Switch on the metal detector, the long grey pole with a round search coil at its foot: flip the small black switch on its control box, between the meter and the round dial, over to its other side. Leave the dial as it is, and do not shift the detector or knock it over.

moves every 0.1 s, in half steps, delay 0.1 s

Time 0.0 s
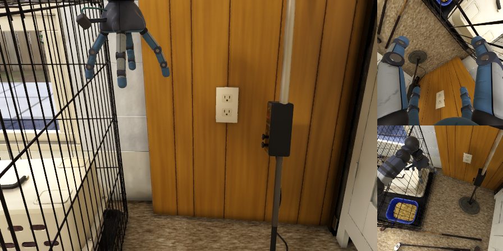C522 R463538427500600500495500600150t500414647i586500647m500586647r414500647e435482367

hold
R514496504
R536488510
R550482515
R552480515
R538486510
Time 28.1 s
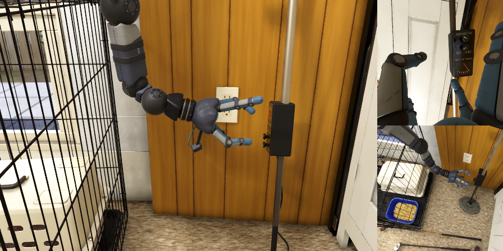C522 R536578442596527496520442579077t500453647i615500629m500547646r385500629e458504449

done
